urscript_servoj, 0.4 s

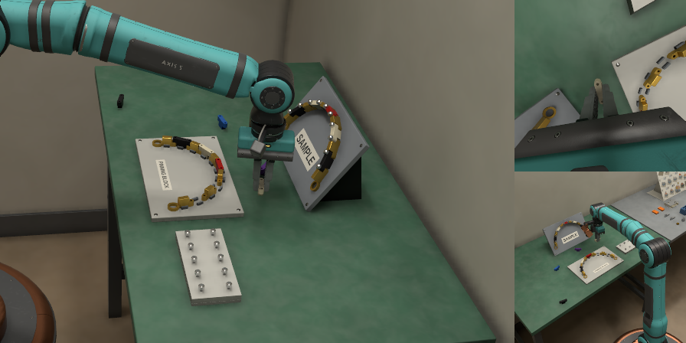R joints -3 9 94 0 77 -90, 744 37 62, 0 0 -100, -100 -6 0, 10. Camera 738 -1436 1027, 0 84 -54, 99 6 9
servoj([-0.0542, 0.1547, 1.6472, -0.0006, 1.3361, -1.5740])
rq_move(232)

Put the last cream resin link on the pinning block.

servoj([-0.1182, 0.0329, 1.7954, -0.0015, 1.3181, -1.2079])
rq_move(255)
